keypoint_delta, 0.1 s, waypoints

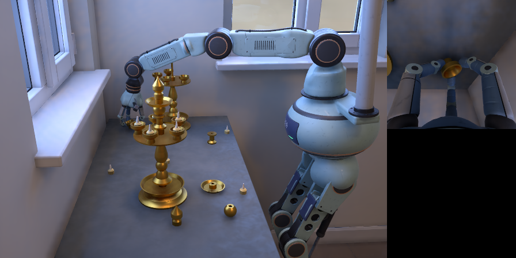R -276 618 1534, -18 98 10, -96 -20 19, 33, tips 0 -22 146, 23 12 146, -22 12 146. Base. Camera 648, 0 39 92, 100 1 0

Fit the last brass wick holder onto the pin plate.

R510440490486497503514503497t500510496i485494494m516493494 B500500500
